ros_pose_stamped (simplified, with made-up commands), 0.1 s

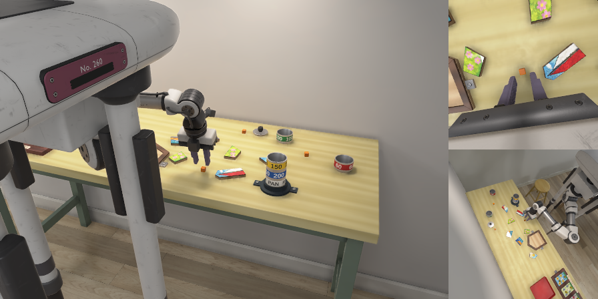R 596 -56 49, 24 0 -97, 6 -100 1, 29. Base. Camera -331 -491 663, 81 31 -49, 35 -94 -1
pose: {position: {x: 0.5957, y: -0.0555, z: 0.0487}, orientation: {x: 0.992, y: 0.028, z: 0.119, w: 0.003}}
gripper: {position: 0.0288}
base: {forward: 0.0000, left: 0.0000, turn_left: 0.000}

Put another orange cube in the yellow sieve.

pose: {position: {x: 0.6034, y: -0.0545, z: 0.0335}, orientation: {x: 0.992, y: 0.033, z: 0.120, w: 0.002}}
